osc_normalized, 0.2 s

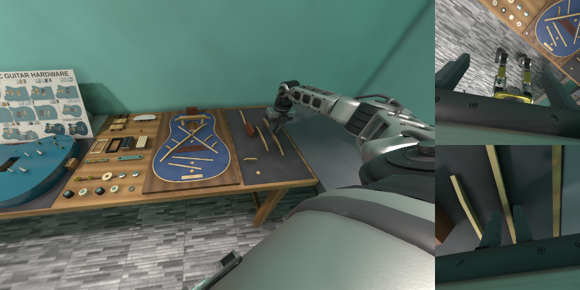R 431 -551 27, 0 1 -100, -43 -90 0, 19. L 458 159 497, 0 0 -100, 0 -100 0, 110. Base. Head -31 46. Camera 109 -41 492, 59 -35 -72, -51 -86 0

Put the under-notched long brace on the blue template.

[0.003, -0.002, -0.040, 0.000, 0.000, 0.000, 0.66, 0.000, 0.000, 0.000, 0.000, 0.000, 0.000, -1.00, 0.000, 0.000, 0.000, 0.000, 0.000]
